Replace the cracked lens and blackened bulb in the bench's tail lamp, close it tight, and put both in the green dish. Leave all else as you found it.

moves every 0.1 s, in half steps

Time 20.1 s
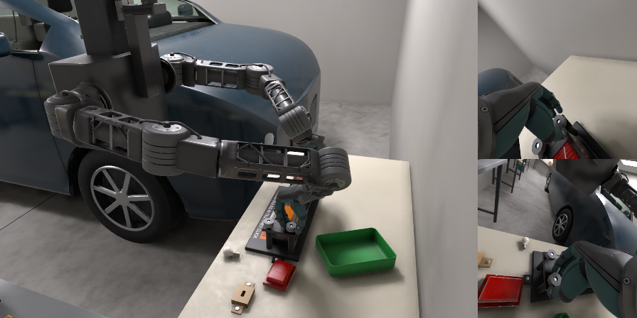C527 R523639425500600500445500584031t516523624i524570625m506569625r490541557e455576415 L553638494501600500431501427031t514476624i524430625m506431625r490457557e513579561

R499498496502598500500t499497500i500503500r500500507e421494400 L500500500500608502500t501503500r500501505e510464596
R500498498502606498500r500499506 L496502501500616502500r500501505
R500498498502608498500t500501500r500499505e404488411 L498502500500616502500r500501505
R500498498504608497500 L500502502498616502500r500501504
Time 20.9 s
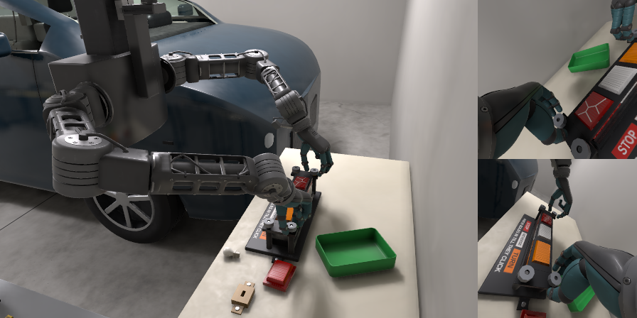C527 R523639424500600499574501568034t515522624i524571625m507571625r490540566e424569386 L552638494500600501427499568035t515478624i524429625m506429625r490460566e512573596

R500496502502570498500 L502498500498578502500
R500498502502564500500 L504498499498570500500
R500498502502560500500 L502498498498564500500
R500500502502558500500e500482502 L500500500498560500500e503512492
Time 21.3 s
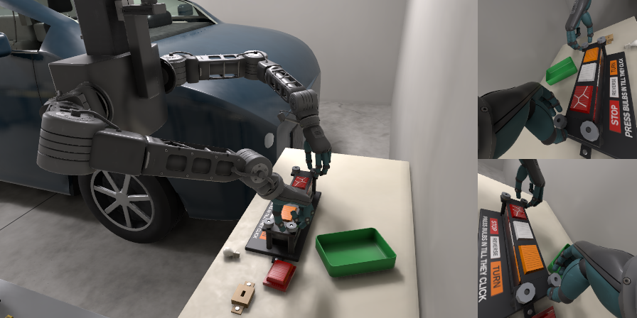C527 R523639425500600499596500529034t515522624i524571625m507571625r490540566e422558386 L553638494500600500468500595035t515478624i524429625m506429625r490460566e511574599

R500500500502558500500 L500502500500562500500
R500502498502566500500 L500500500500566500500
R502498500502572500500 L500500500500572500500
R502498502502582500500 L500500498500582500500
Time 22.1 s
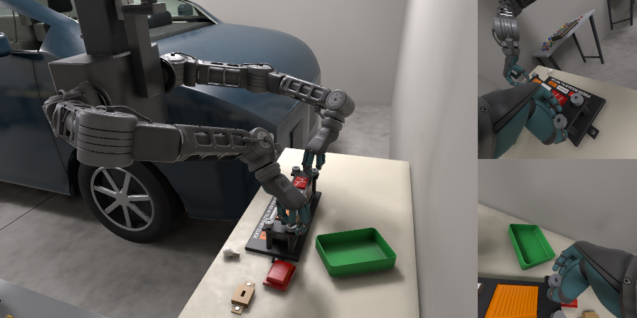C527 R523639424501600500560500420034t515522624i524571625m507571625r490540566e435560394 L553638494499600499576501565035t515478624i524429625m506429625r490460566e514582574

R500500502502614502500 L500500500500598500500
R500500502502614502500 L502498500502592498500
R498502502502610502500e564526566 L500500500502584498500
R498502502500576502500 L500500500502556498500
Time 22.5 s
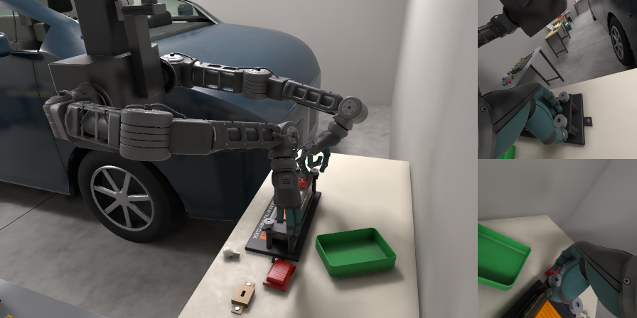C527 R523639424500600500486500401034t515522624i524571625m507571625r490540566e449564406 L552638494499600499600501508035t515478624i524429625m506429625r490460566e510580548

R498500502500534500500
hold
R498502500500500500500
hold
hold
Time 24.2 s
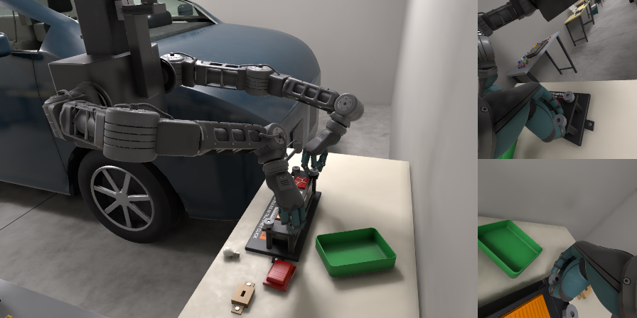C527 R523639424500600500538500408019t515529624i524563625m506563625r490540562e444562401 L553638494500600501588499547019t514471624i524437625m506437624r490460563e513580559

R500498500500388500500 L500500500498402498500t503486496i498509497r500500497
R500498500500388500500r500501497e423488444 L500500500498398500500e502496629
R502498500500392500500t502514496 L500500500498398500500r500500497
R502498500498398500500 L502500500500400500500t504486497i499508498
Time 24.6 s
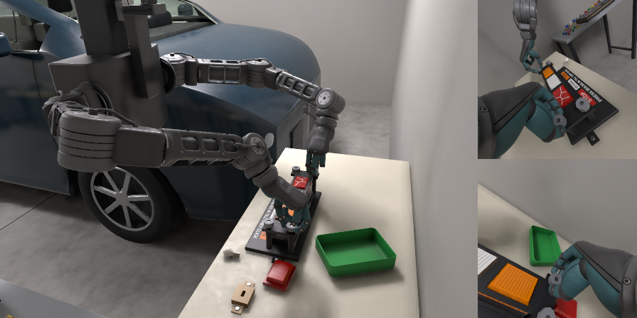C527 R523639425499600500592501462019t515529624i524563625m506563625r490541559e428559389 L553638494500600501535499594019t514471624i524437625m506437625r490460560e514580584

R502498500500406498500r500501498e452496475 L500500500500406500500r500499497
R502500500500416500500e472484488 L500500502498416500500
R502500500500428500500 L500502500498428500500
R502498500500436498500r500501499 L500502500500436500500i498509497r500499498
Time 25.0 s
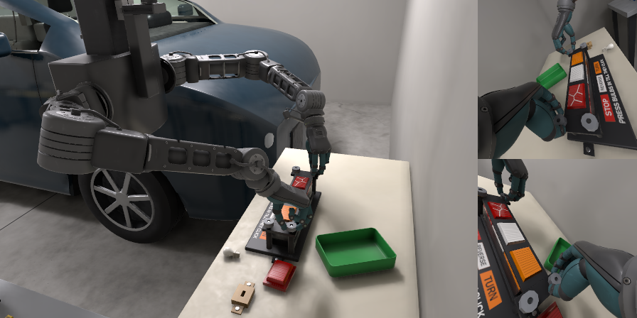C527 R523639425499600500598501518019t516529624i524563626m506563625r490542557e422558386 L553638494500600500479500598018t515471624i525437626m506437625r490459557e512574597

R502498500500440498500 L500502500500438500500
R502500500498442500500e495550493 L500502500500438500500
R502500500498440500500e497540496 L500502500500434500500e500494500
R500500498498434500500e512556502 L500502500500426500500e504502497
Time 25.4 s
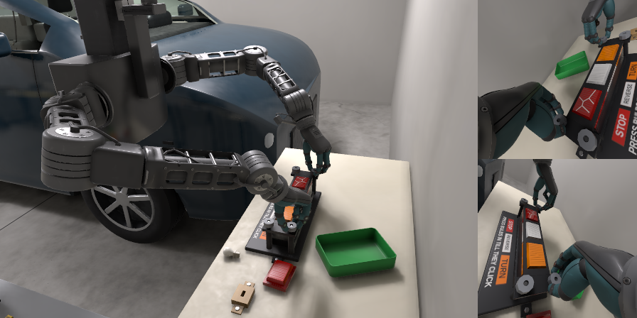C527 R523639425500600500582500557019t517529624i524563626m506562625r490543556e421565385 L553638494500600500438500579018t515470624i524437625m506437625r490458556e511570598

R500500498498426500500 L500502500500416500500
R500502500500418502500t498514496m500496499 L500502500502406500500
R500502500498410502500e562532536 L502502500502396500500
R500502500498400502500 L502502500500388500500
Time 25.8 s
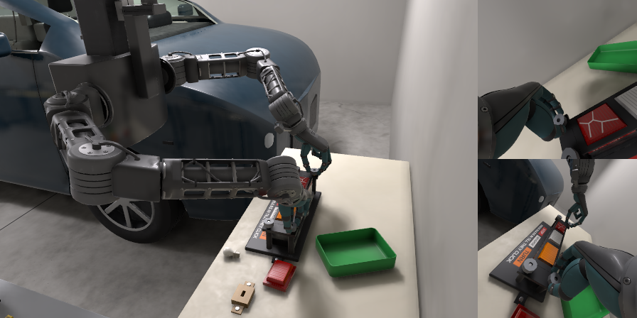C527 R523639425501600500536500593018t516530624i525564626m507563625r490543556e429574389 L553638494500600500403500522018t515470624i524437625m506437625r490458556e513571590

R500504500498396502500 L502502500500384500500
R500504500498394502500e594510579 L502502500502382500500e507514394
R498504500496392503500 L502502500502382500500e500510389
R498504500496390503500 L500500500502382500500t504486496m500504499r500499500
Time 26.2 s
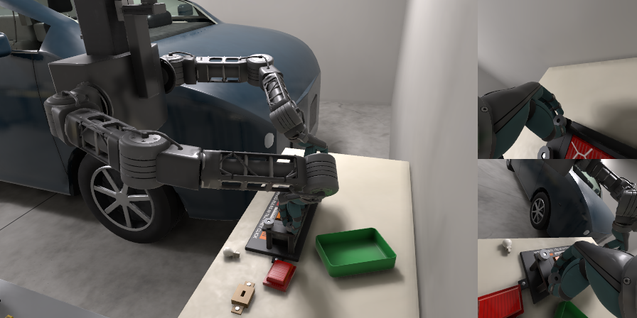C527 R523639424501600501462500593018t516530624i525564626m507563625r490543556e447577404 L553638494500600499418500443018t514471624i524438625m506437625r490458556e515573571

R498504502496406503500 L500502500502398502500e488514413
R498502502496446503500 L500502500502440502500
hold
Lt506485496
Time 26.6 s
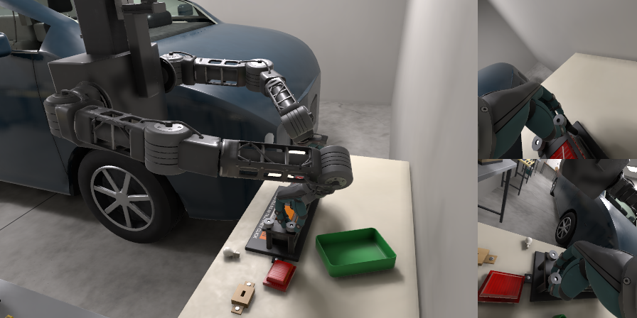C527 R523639424501600501434500575018t516530624i525564626m507563625r490543556e456577417 L553638494500600500444500417018t514471624i524438625m506437625r490457556e513575559

R498504500498500502500
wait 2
Rt499508498i499495499m500497499 Lt503491498i499505499m500503499
Rt500501500i500499500m500499500 Lt500498500i500501500m500501500
Rt500498500i500502500m500502500 Lt500502500i500498500m500498500
R498504500498506500500t500497500i500504500m500504500 L500502500500508502500t500504500i500496500m500496500
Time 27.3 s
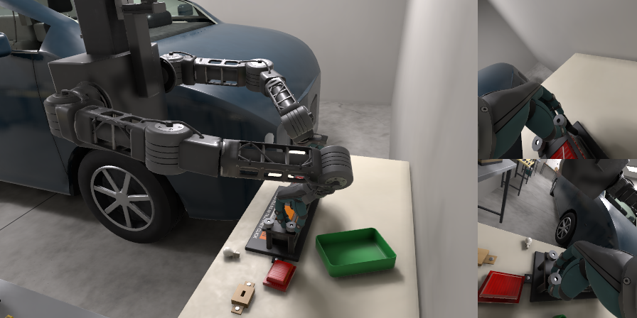C527 R523639425501600501434500575021t516528624i525564626m507563625r490543556e456577417 L553638494501600500444500417021t514472625i525437626m506437625r490457556e513575559

R498504498498542500500t500494500i500508500m500508500r500499501e469496452 L500502500500546502500t501507500i500492500m500492500r500501502
R500500498500582500500t500493500i499507500r500499505 L500500500500588500500m500492500r500501505e511476575
R497498496502602500500t500497500i499504500r500498506 L498500502500612500500t500503500i499496500m500495500r500503506
R498498500502606500500i499500500r500498506 L498500502500616502500m500499500r500502506e504472600
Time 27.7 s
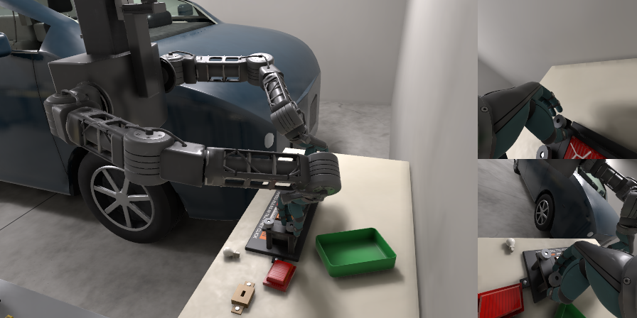C527 R523639424500600499475501597035t516522624i524572626m507571625r490541560e446576403 L553638494501600500410501457035t515478625i524429626m506428625r490459560e515572571

R500500500502608500500r500499505e405490417 L498502502500616502500t500499500r500501505
R500496500504606497500 L500498500498616502500r500500504
R500496498504600497500t499500500r500500502e421472445 L500498500498610502500e488492589
R500498500504592497500 L500500500498604500500
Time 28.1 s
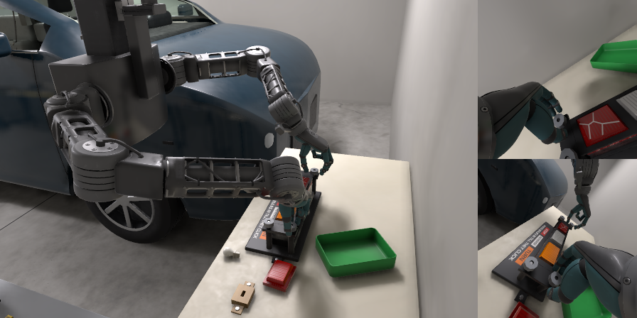C527 R523639424500600499547501588034t515522624i524571626m507571625r490540565e428572389 L552638494500600501407499536034t515478625i523429626m506429625r490460566e513569591

R500498502502582498500 L502500500498594500500
R500498500502574500500e470456486 L504500499498584500500e492498529
R500498500502566500500 L502498500498572502500
R502498502502560498500 L504498499498566500500
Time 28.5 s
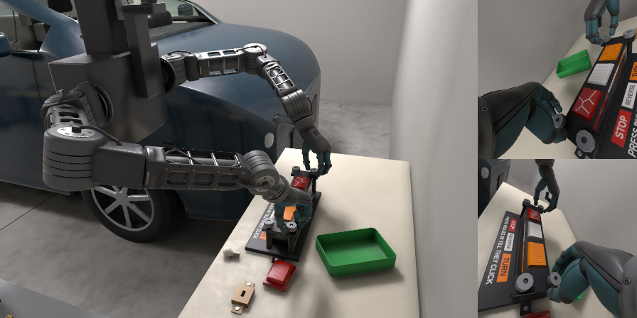C527 R523639424500600500586500551034t515522624i524571626m507571625r490540566e422564385 L552638494500600500445500584034t515478625i523429626m506429625r490460566e511568598

R500500502502558500500 L502500500498562500500
R498500502502558500500e500488502 L500500500500560500500
R500500500502562500500e495512497 L500500500500564500500
R500500500502570500500 L500500500500572500500
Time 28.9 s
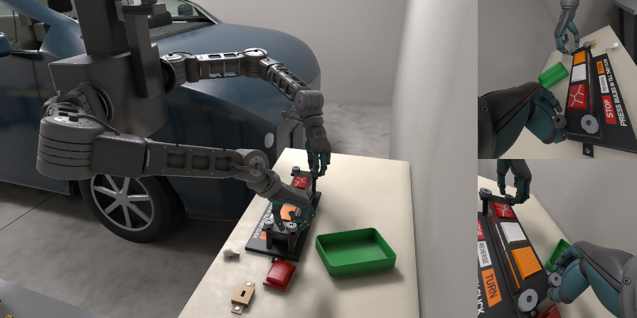C527 R523640425500600500599500511034t515522624i524571626m507571625r490540566e421561385 L553638494500600500486500599034t515478625i523429626m506429625r490460566e512573596

R502498500500580500500 L500500500500580500500
R502498500500590500500 L500500498500590500500
R502500500502600498500 L500500498500596500500e512518413
R502500500502608498500e568506541 L500500500498600500500
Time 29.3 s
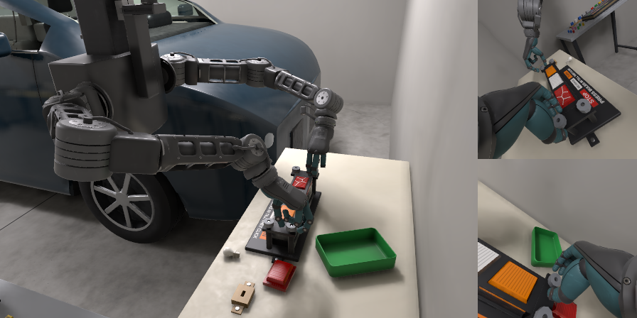C527 R523639424500600500587500450034t515522624i524571626m507571625r490540566e428563389 L553638494500600500546500589034t515478625i523429626m506429625r490460566e514579584

R502500502502612500500 L500498500500602500500
R502500502502612500500e581510561 L500500500500600500500
R498504500500614502500e578510568 L500500498500596498500
R498502500500614502500e573512570 L502500500502588498500
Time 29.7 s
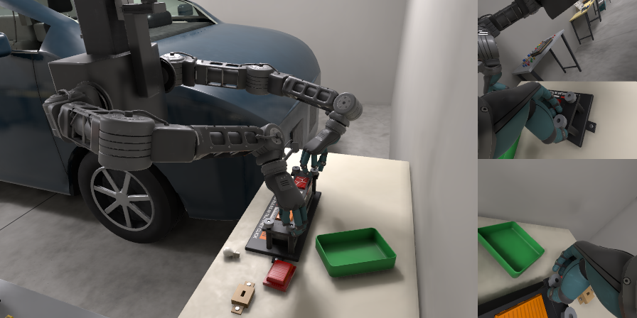C527 R523639424501600500525500403034t515522624i524571626m507571625r490540566e443564400 L553638494499600499593501537034t515478625i523429626m506429625r490460566e513579559

R498502502502600502500 L502500502502574498500
R498500502500560502500 L500500502502544498500
L500502502
R500500502500502500500
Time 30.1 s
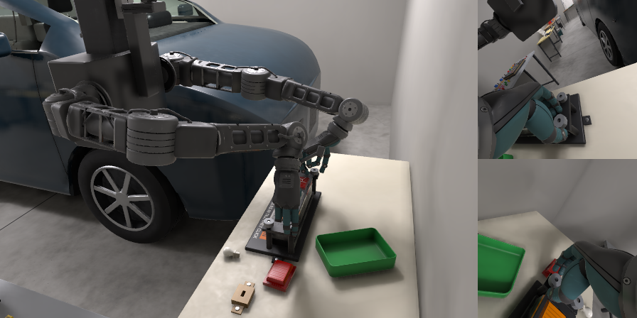C527 R523639424500600500478500402034t515522624i524571626m507571625r490540566e451567409 L553638494500600499600500504034t515478625i523429626m506429625r490460566e509578544

R500500500 L502500500502500500500
hold
R500500500
hold
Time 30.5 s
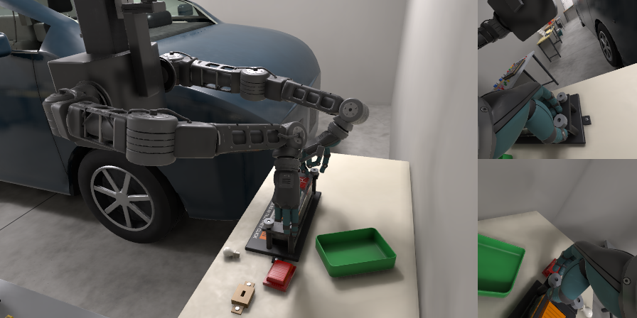C527 R523639424500600500479500402034t515522624i524571626m507571625r490540566e451567408 L553638494500600500600500503034t515478625i523429626m506429625r490460566e508578542

hold
Rt500502500i500496499m500498500 Lt500497500i500503500m500502500
Rt500505500i500493499m500495500 L500500500t500494500i500506500m500505500
Ri500494500
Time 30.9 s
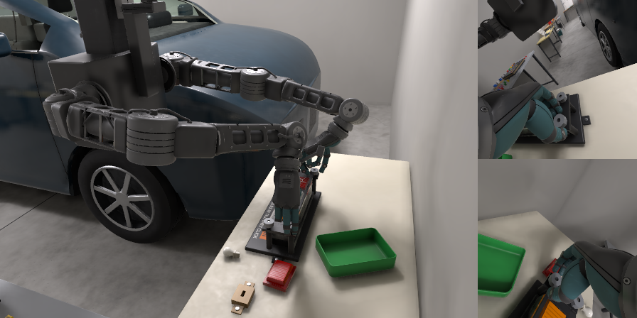C527 R523639424500600500479500402029t515524624i524567625m507569625r490540566e451567408 L553638494500600500600500504029t515475625i523432626m506431625r490460566e508578542

Rt500504500i500496500m500495500 Lt500494500i500506500m500505500
Rt500504500i500496500m500495500 Lt500495500i500506500m500505500
Rt500504500i500499500m500495500 Lt500500499i500506500m500505500
Rt500501500m500499500 Lt500497499i500502499m500501500
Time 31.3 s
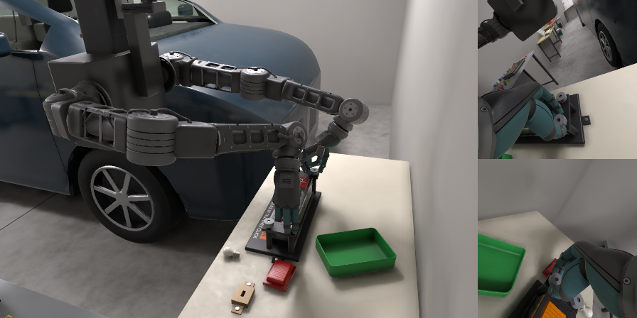C527 R523639424500600500479500402021t515528625i524564626m507564626r490540566e451567408 L553638494500600500600500504021t515472625i524437626m506436626r490460566e508578543

R500500500500492500500t501506499i499497499m500498499 L500500500500494500500t500491497i499504498m500502498r500500499
R502500500500454500500t501511497i499494498m499495497r500500497 L500500500500468500500t501485497i499506498m500504498r500500497
R502500500500414500500t501514496i499493498m499493497e455470452 L500500500500438500500t501483495i499508497m500506497
R500498500498392500500r500500497 L500500500500418500500t502484496r500500497e530506625
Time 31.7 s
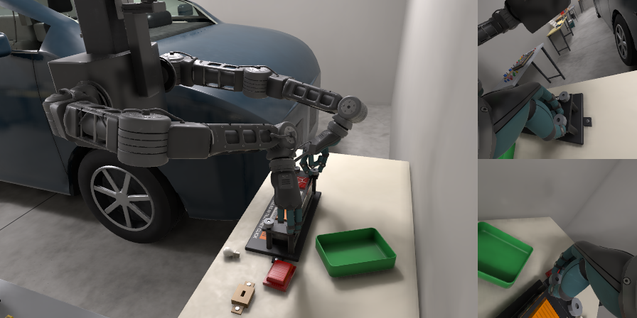C527 R523639424500600500509500400019t515529624i523563625m506563625r490540563e446565403 L553638494500600500597500525019t514470624i524437626m506436625r490460563e512579553

R500498498498388500500t501514496i499492498r500500497 L500500500500408500500r500500497
R500498498498388500500e423484438 L500498500500402500500
R502498498500388500500r500500497 L498498500498398500500t503487496i498507498m500505498r500500497
R502498498500392500500e427494454 L500500500498398500500t504485496i498508498m500506498e492488616
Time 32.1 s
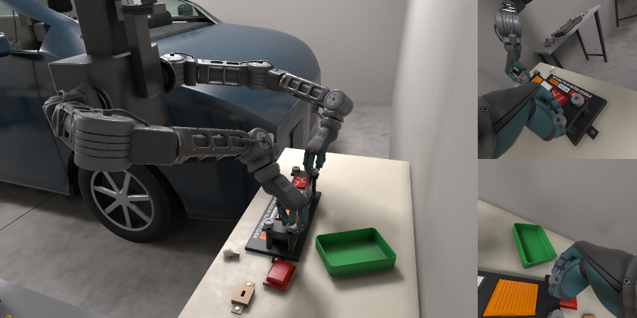C527 R523639425499600500578501438019t515529624i523563625m506563625r490540560e432561391 L553638494500600501559499581018t514470624i524437625m506436625r490460560e514580579

R500498498500398498500t500514496r500501497 L500500500498400500500r500499497
R502498498500408498500 L500500500500410500500
R502498498500418500500e472494486 L500500500500418500500r500499498e492464554
R502498498500428500500r500501499 L500500500500426500500
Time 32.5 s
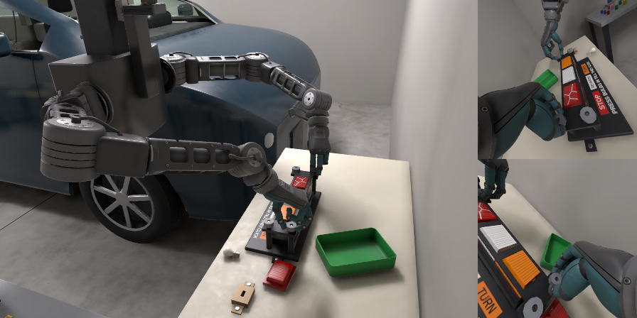C527 R523639425500600500600500500019t515529624i523563625m506563625r490541557e422561386 L553638494500600501497499600018t515470624i524437625m506436625r490459557e512574595

R502498498500434500500t500513496i499493498r500501499 L500500500500432500500
R502498498500438500500r500501499 L500500500500434500500r500499499
R504498497498440500500t500514496i499492498r500501499e499546496 L500500500500434500500
R501500496498438500500 L502500500500432500500e501492496
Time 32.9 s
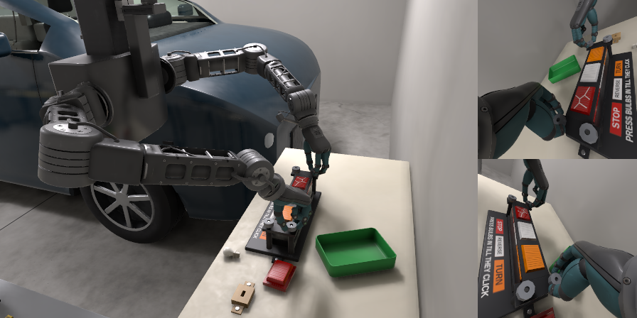C527 R523639425500600500590500544019t516529624i523563625m506562625r490542556e421565385 L553638494500600500452500588018t515469624i524437626m506436625r490458556e511567598

R501500496498434500500i499493498 L502500500502428500500
R502500498498430500500t499514496 L502500500502422500500
R502500498498422500500 L502502500502410500500e512498454
R500500498498412502500 L502500500502398498500
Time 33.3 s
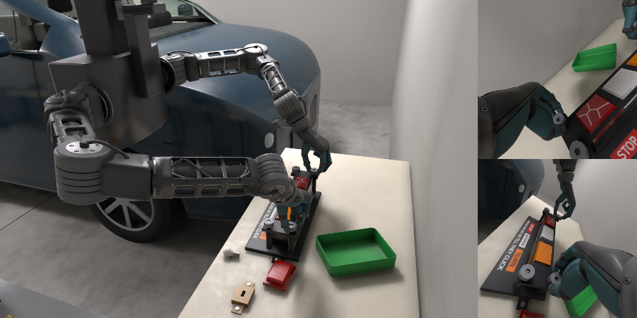C527 R523639425500600500558500582018t516529624i524563626m506562625r490543556e425573387 L552638494499600500413499549018t515469624i524437626m506436625r490458556e513568593

R500502498498402502500 L502500500502388498500
R500502498498396502500e588516564 L502500500502382500500e512510403
R500502500498392502500 L502500500502382500500
R500502500498392502500e598502595 L502500500502382500500
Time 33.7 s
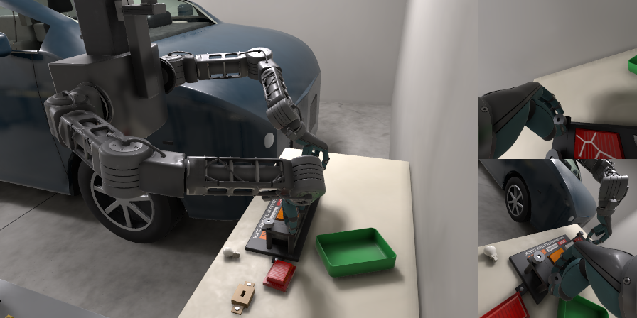C527 R523639424501600500489500599018t516530624i524564626m506563625r490543556e442577399 L553638494500600499404499471018t515470625i524437626m506436625r490458556e515570575

R498502500498392502500t498513496i499491497 L502500500502382500500
R498502500496408503500e574492596 L502500500502400500500e489522411
R498502502496448503500 L500500502502442500500t505485495i498509497r500499500
R498500500496482503500
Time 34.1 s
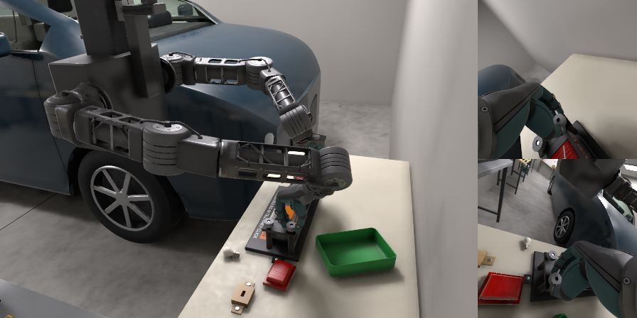C527 R523639424501600501435500576018t514530624i524563625m506563625r490543556e456576416 L553638494500600499442500418018t515470625i524437625m506436625r490457556e514574559

Lt504487496i498508497m500505498
Rt500509498i499494499m501497500 Lt503489497i498507498m500503499
Li498506498
Rt501509498
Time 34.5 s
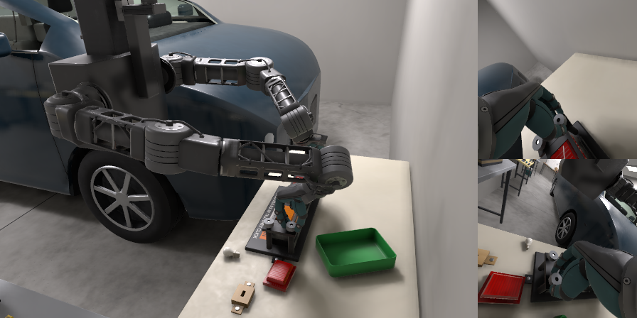C527 R523639424500600500434500575019t513529624i524563625m507563625r490543556e456576417 L553638494500600500443500418019t516471624i524437625m506437625r490457556e514574559

R498502500m500497499
Rt501512497i499494498m500496498
Rt502513496 Lt502486496i499508498m500504498
Rt502515496i499493498m500495498 Lt502485496m500505498
Lt502484495
Rt502513497i499494498m500496499 Lt502487497i499507498m500504499
Rt501505499i499498499m500498499 Lt501494498i499503499m500502499
Rt500499500i500501500m500501500 Lt500501500i500499500m500499500
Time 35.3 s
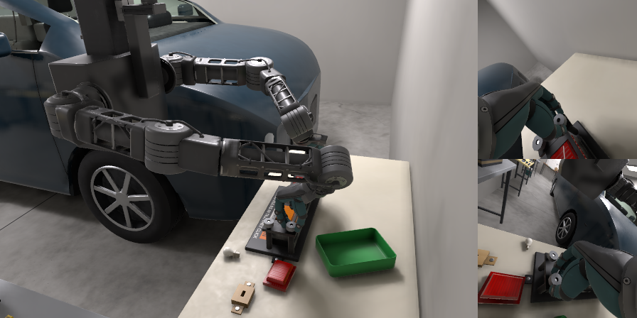C527 R523639424500600500434500575020t513528624i524563625m507563625r490543556e456576417 L553638494500600500443500418020t516471624i524437626m506437625r490457556e514574559

Rt500497500i500503500m500503500 Lt500503500i500497500m500497500
R498502500500502500500t500496500i500505500m500505500 L500500500500502500500t500504500i500495500m500495500
R500502500500534500500t501494500i500508500m500508500r500499504 L500500500500536500500t500506500i500492500m500493500r500502504
R502500498500576498500m500506500r500498506 L500500500500582500500i500494500m500495500r500503506
